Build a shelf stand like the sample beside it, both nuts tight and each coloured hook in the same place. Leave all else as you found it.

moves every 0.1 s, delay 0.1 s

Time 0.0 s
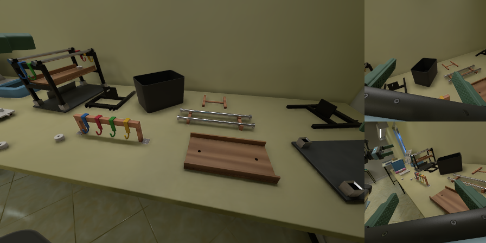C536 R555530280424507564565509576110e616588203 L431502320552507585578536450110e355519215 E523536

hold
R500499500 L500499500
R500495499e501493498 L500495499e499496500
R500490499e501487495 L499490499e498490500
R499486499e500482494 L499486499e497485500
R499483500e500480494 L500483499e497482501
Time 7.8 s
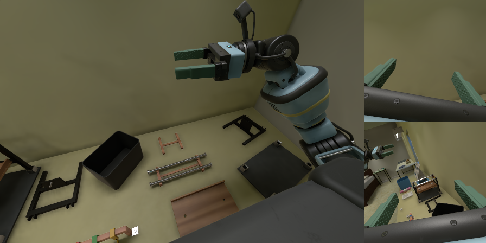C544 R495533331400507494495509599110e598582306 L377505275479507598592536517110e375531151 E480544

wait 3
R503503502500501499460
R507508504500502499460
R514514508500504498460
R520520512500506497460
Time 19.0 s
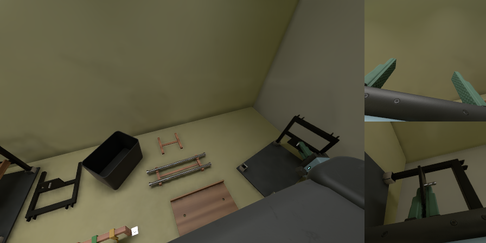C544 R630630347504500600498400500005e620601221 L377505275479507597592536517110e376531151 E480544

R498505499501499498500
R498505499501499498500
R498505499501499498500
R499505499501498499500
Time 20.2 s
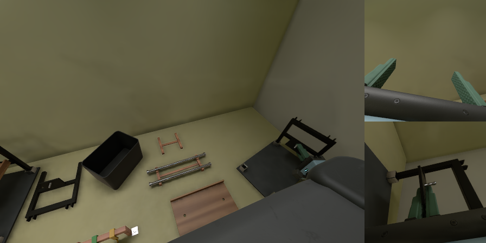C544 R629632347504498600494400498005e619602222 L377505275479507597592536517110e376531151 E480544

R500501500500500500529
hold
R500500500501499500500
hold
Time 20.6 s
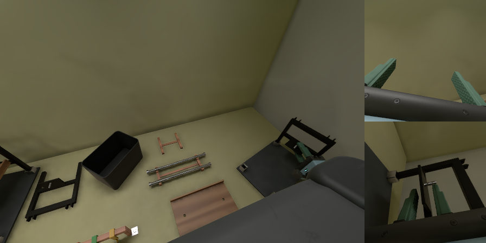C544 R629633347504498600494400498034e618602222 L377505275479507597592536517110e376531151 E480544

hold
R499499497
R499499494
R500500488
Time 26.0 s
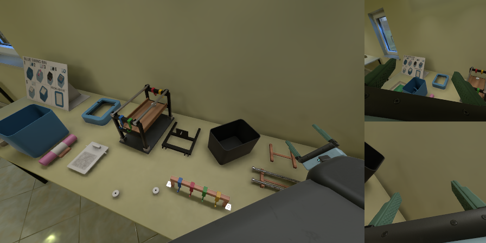C544 R615608346486497599558419506098e631584219 L377505275479507597592536517110e376531151 E480544

R478489523496492524500
R476489524495492524500
R473489524494491524500
R470489525494491523500
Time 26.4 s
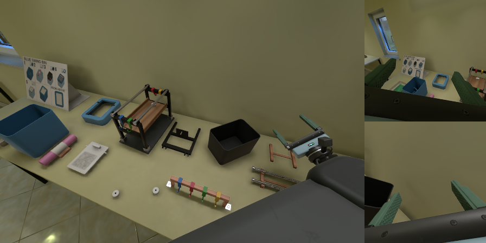C544 R606603355476497597580442518098e635581229 L377505275479507597592536517110e376531151 E480544

R468491527493492523500
R464492528492493522500
R460493528491493520500
R458495528490494518500e491510537
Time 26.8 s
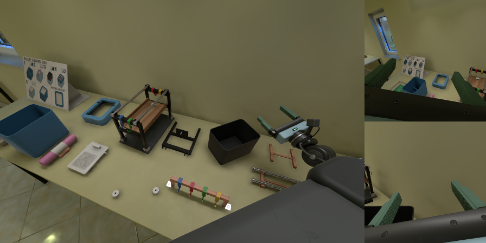C544 R591600368466497594591475532098e637580245 L377505275479507597592536517110e376531151 E480544

R456497528490495517500e491503542
R456500526491497514500e492495544
R457503524491499511500e489495543
R459507522490501508500e485500539
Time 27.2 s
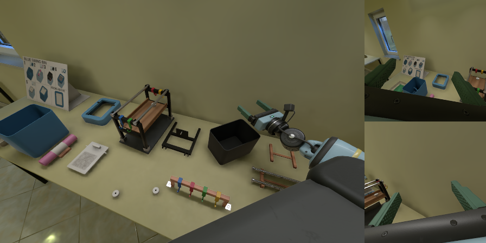C544 R569599381461501592592506539098e631582267 L377505275479507597592536517110e376531151 E480544

R459508520490502506500e481506535
R457511518490503505500e477510534
R454513518489504505500e472511535
R452516516488506504500
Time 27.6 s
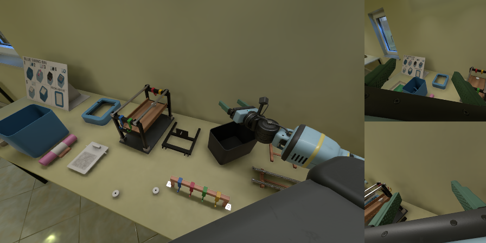C544 R551603390465512593593520532098e621586282 L377505275479507597592536517110e376531151 E480544

R452518513488508501500
R453521508488509500500
R453522504489511499500
R455525499489513497500
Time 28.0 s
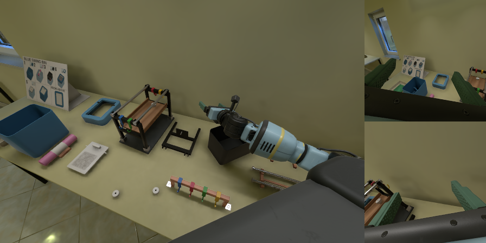C544 R530613394478528594596525515098e602594295 L377505275479507597592536517110e376531151 E480544

R456527494488514496500
R459528488488515494500
R462528482488516493500
R466527478489515493500
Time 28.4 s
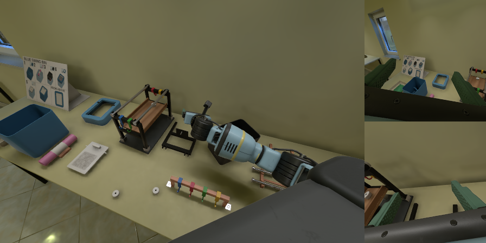C544 R512625390502545589598517489098e576602300 L377505275479507597592536517110e376531151 E480544

R471525476490514492500
R476523476491513492500
R482518479493511494500
R488513483495508495500
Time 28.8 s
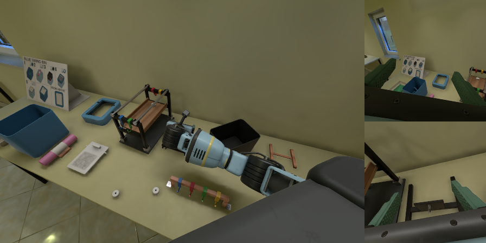C544 R501634380522555581595505470098e559605300 L377505275479507597592536517110e376531151 E480544

R493507489497505497500
R496504493498503499500
R498502497
hold
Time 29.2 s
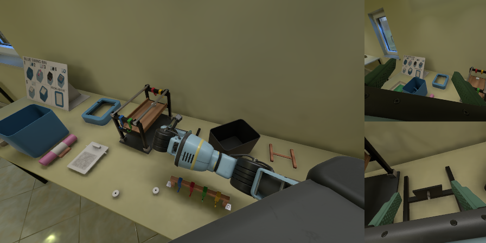C544 R498637376530557576593500464098e550605299 L377505275479507597592536517110e376531151 E480544

hold
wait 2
R502505502
R503511506499500499500
R505517510
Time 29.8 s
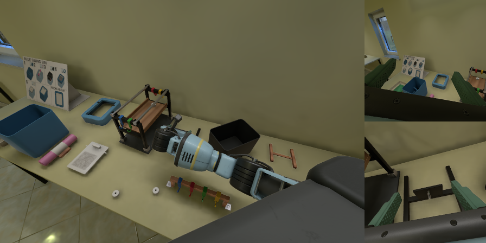C544 R498638376530557577593500464098e550605298 L377505275479507597592536517110e376531151 E480544

R506521513
R507523513
R505520512499500500500
R504518510
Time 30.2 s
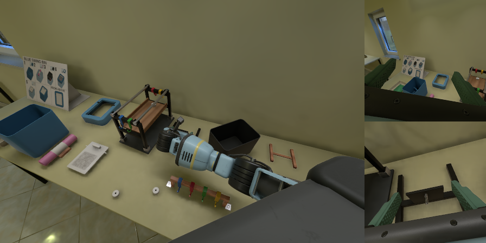C544 R501647381531557576593499463098e548605299 L377505275479507597592536517110e376531151 E480544

R503515509
R503511507
R502506505
R501503502
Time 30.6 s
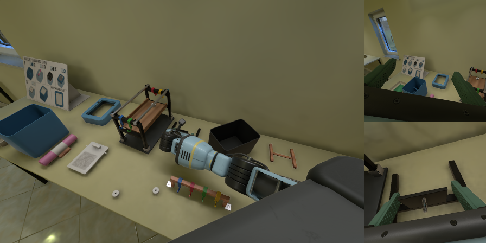C544 R503653385531558575593498463098e545604299 L377505275479507597592536517110e376531151 E480544

hold
hold
R500500500500500499460
R500500500500500499460
R499500500500500500460
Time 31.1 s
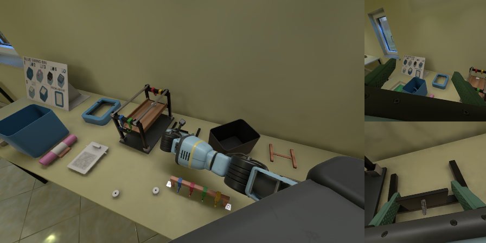C544 R503654386531558575593498463090e545603299 L377505275479507597592536517110e376531151 E480544

R500500500500500500460
R500500500500500500460
R500500500500500500490
R500500500500500500490
R500500500500500500490
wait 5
Re505494507
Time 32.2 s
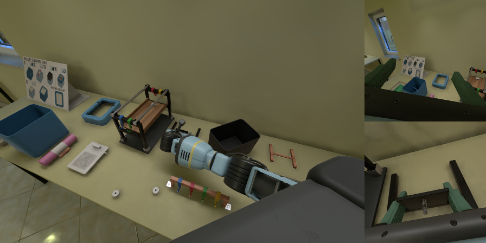C544 R503654386531558575593498463070e545603299 L377505275479507597592536517110e376531151 E480544

Re506490512
R500501500e505489512
Re504488511
Re503488510
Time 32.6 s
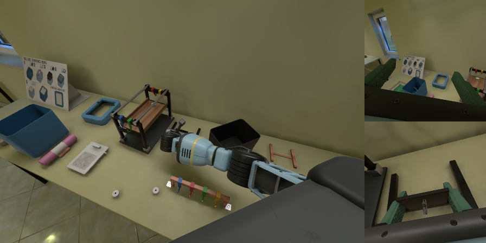C544 R503654386531558576593498463070e547600303 L377504274479507597592536517110e376531151 E480544

Re502488509
Re502488509
R501501499
hold
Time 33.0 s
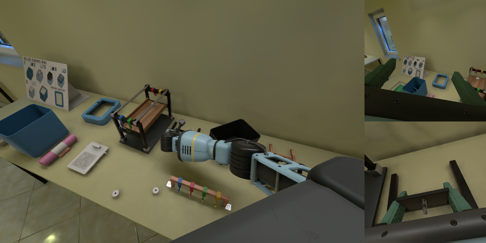C544 R503653386531558576593498463070e547594307 L377505274479507597592536517110e376531151 E480544

hold
R500499500
R500495500
R500489501
R500482501
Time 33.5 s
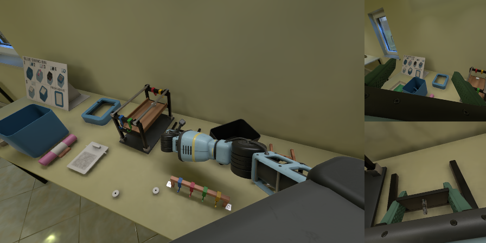C544 R503653385531558575593498463070e548594308 L377504274479507597592536517110e376531151 E480544

R499475500
R499468500e511487509
R500462501e512484511
R500457501e511484511
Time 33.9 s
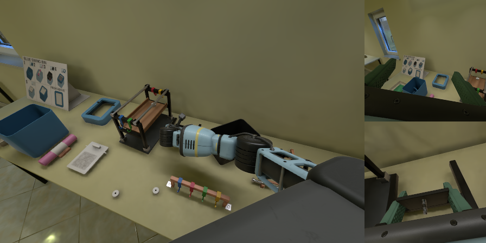C544 R503643386531558576593498463070e552591311 L377504274479507597592536517110e376531151 E480544

R500455500e510484510
R500455500500500500500e508483509
R500460500
R500468501
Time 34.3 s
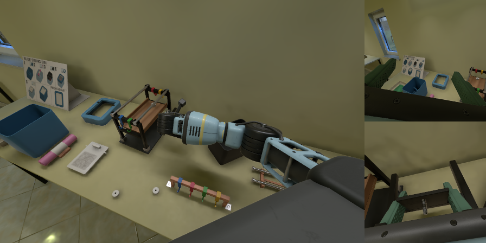C544 R503623386531558576593498464070e556583315 L377504275479507597592536517110e376531151 E480544

R499478501
R500486500
R500493500
hold
